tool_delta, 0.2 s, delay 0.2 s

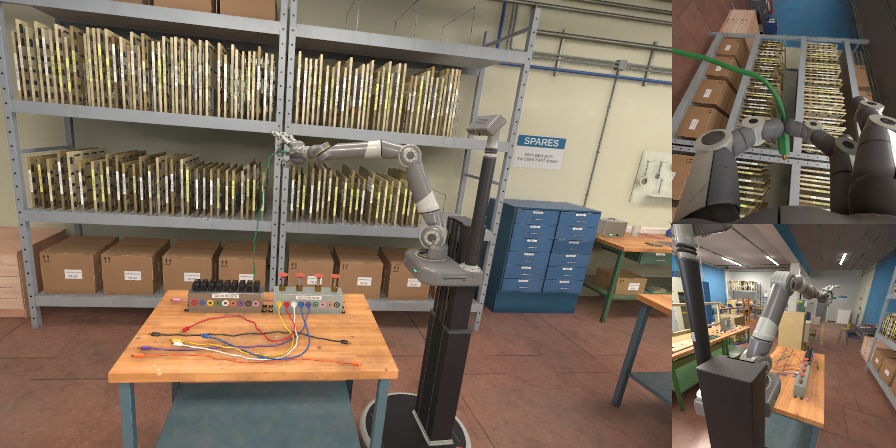R -281 131 1910, -84 10 54, -8 -100 5, 0, tips 0 -12 159, 30 95 176, 0 9 162, -30 95 176. Base. Camera 925, 2 24 97, 100 -8 0

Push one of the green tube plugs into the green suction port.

R499533497499500501501t500517489i500500500m500474482r500500500 B500500500
